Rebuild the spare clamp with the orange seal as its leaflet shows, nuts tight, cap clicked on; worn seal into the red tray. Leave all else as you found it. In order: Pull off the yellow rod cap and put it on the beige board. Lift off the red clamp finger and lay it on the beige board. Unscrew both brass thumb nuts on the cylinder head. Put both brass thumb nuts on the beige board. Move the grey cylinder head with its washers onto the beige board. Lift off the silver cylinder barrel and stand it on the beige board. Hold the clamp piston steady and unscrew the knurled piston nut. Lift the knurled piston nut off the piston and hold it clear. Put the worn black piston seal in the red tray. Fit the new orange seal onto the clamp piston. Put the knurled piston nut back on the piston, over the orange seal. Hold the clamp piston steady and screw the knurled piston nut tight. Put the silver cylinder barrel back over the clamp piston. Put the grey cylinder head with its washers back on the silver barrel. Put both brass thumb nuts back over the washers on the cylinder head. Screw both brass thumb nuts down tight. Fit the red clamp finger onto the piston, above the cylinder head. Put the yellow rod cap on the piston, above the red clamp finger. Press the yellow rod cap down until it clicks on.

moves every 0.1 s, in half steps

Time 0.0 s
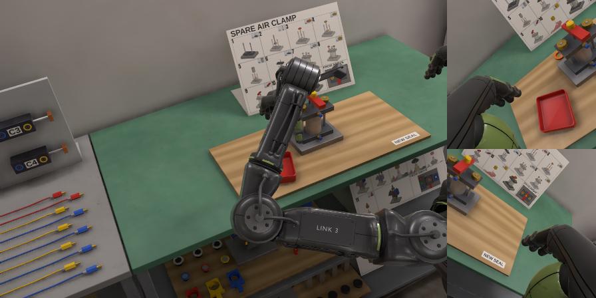C539 R616657485501600499468501595096t515488623i521606624m504606625r487607622l472604602e698625479 L518663471500600501533501405096t515512623i521394624m504394625r487393622l472396602e494657392

R502498499 L502498499
R502494499 L502492499
R503480498e500482500 L504478500e500482500
R504462500e502464499 L504462500e500464500
R504450500e502454499 L504450500e501454502
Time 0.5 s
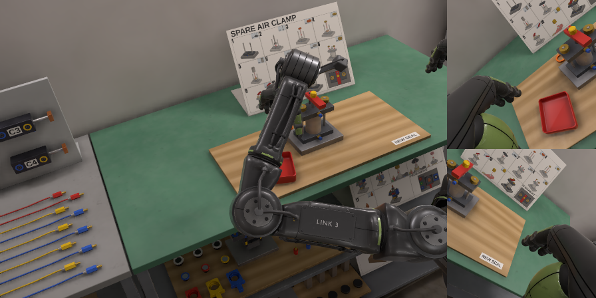C539 R616651485501600499468501595096t515488623i521606624m504606625r487607622l472604602e698621479 L519657471501600501533501405096t515512623i521394624m504394625r487393622l472396602e494653393

R503448501e499456498 L502446499e502454503
R502454499e497460499 L502452499e501458502
R502462499e500462500 L502460499e500462500
R503468498e501464502 L503468498e498464497
R503478498e502470503 L503478498e497474495
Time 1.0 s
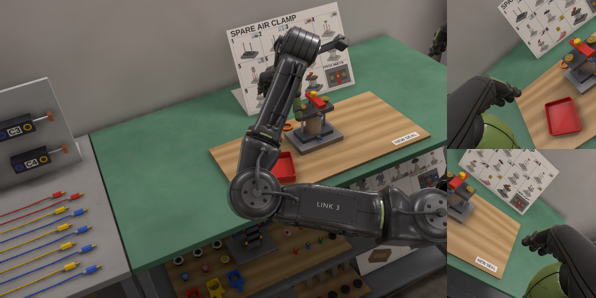C539 R616640485501600499468501595096t515488623i521606624m504606625r487607622l472604602e697610479 L519646471500600501533501405096t515512623i521394624m504394625r487393622l472396602e494641393

hold
hold
hold
hold
hold
B503504501
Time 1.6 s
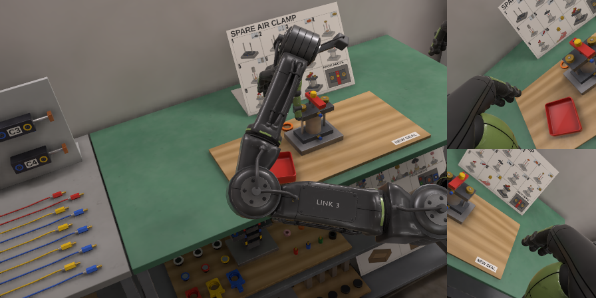C539 R616640485501600499468501595096t515488623i521606624m504606625r487607622l472604602e698608479 L518646471501600501533501405096t515512623i521394624m504394625r487393622l472396602e494640392

B511513504
L498500501 B521525507
B529535509
B533541511
B534542512
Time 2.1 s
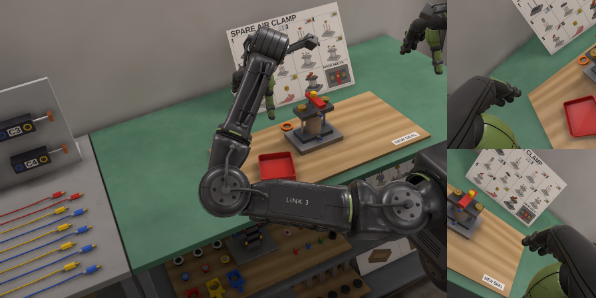C539 R596640491501600499465501594096t515488623i521606624m504606625r487607622l472604602e677608487 L499646474500600501535501406096t515512623i521394624m504394625r487393622l472396602e477640395

B531538511
B524529508
B515518505
hold
hold
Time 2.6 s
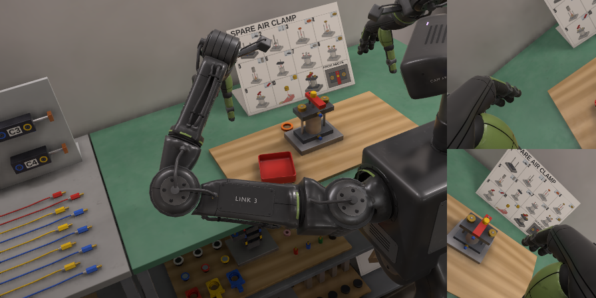C539 R577640497501600499463501593096t515488623i521606624m504606625r487607622l472604602e660608495 L480646477501600501538501407096t515512623i521394624m504394625r487393622l472396602e461639398

hold
hold
hold
hold
hold
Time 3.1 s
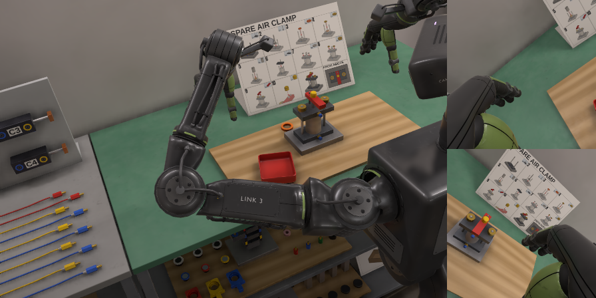C539 R577640496501600499463501593096t515488623i521606624m504606625r487607622l472604602e659608495 L481646477501600501538500407096t515512623i521394624m504394625r487393622l472396602e461640397

hold
hold
hold
L502498499 E496502
E477511
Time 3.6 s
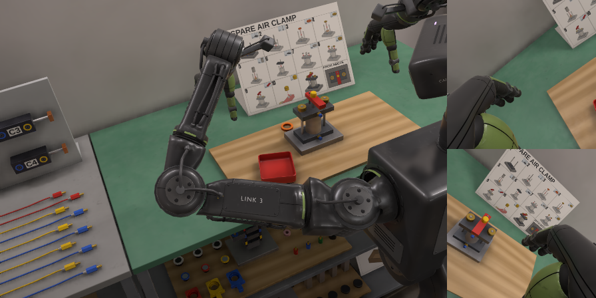C539 R578640496501600499463501593096t515488623i521606624m504606625r487607622l472604602e659608495 L481646477500600501538501407096t515512623i521394624m504394625r487393622l472396602e461640397

E446525
E413540
E390551
E383555
E394550
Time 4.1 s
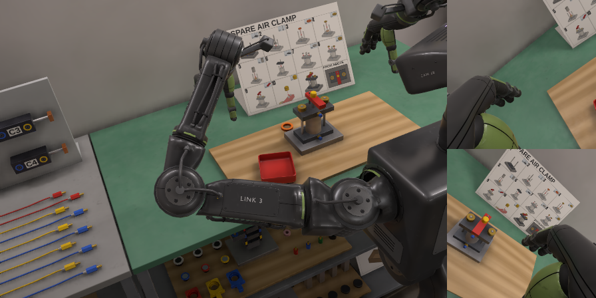C539 R578640496501600499463501593096t515488623i521606624m504606625r487607622l472604602e659608495 L481646477500600501538501407096t515512623i521394624m504394625r487393622l472396602e461640397

E422537
hold
hold
hold
hold
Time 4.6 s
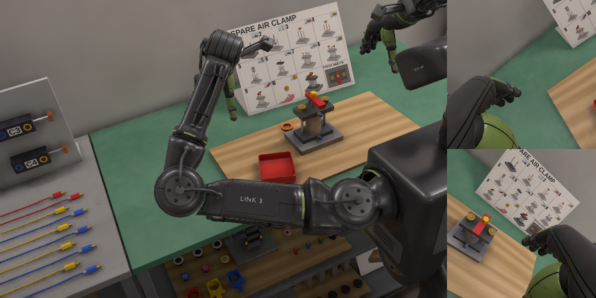C539 R578640496501600499463501593096t515488623i521606624m504606625r487607622l472604602e659608495 L481646477500600501538501407096t515512623i521394624m504394625r487393622l472396602e461640397

hold
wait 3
R500500496497500503500
R496504490491502505500
R492510482484504508500e504502501
R490512472477506514500e508504501
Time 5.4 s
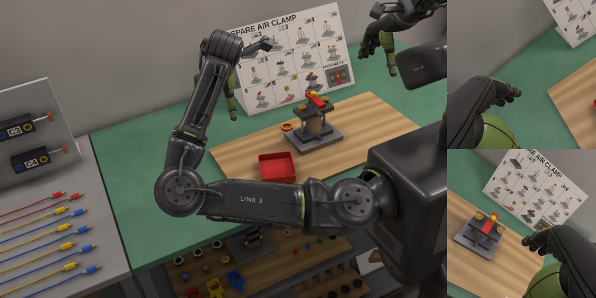C539 R576642493496599490464508593096t515488623i521606624m504606625r487607622l472604602e659608495 L481646477500600501538501407096t515512623i521394624m504394625r487393622l472396602e461640397

R486512464468508520500e512508503
R481512456461510523500e511510504
R477508450453514524500e511510504
R476504443445518525500e513512505
R473496438436524526500e515514506
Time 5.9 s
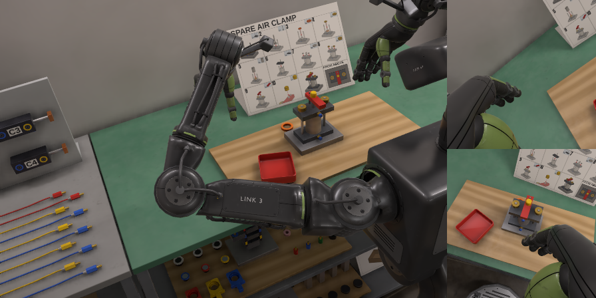C539 R568644478472583453472540587096t515488623i521606624m504606625r487607622l472604602e662611496 L481646477500600501538501407096t515512623i521394624m504394625r487393622l472396602e461640397

R472484435427530526500e517516505
R472468435419534525500e519516506
R472454441411538522500e519518506
R472442452402544519500e521520506
R473432465393548515500e521522506
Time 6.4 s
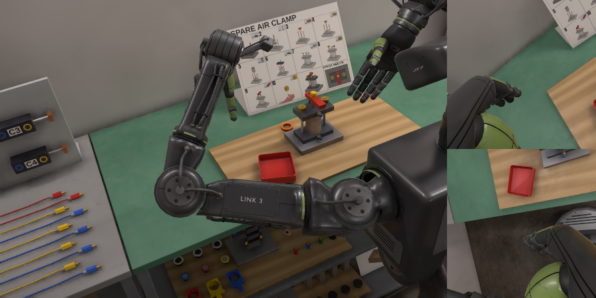C539 R558630462435520426484591538096t515488623i521606624m504606625r487607622l472604602e667615497 L481646477500600501538501407096t515512623i521394624m504394625r487393622l472396602e461640397

R476420486386550510500e524522505
R477416508377550504500e522524505
R480416533371550500500e522524505
R485426559367548494500e522524505
R490436582362548494500e524524503
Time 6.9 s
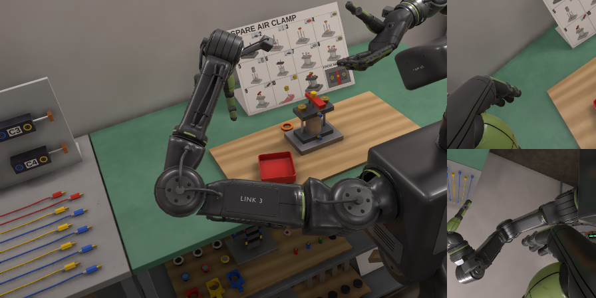C539 R550607472409462484480574436096t515488623i521606624m504606625r487607622l472604602e673621498 L481646477500600501538501407096t515512623i521394624m504394625r487393622l472396602e461640397

R497444609361550496500
R505458631360550499500
R517480640359548501500
R527504640360546504500
R537528633363544507500
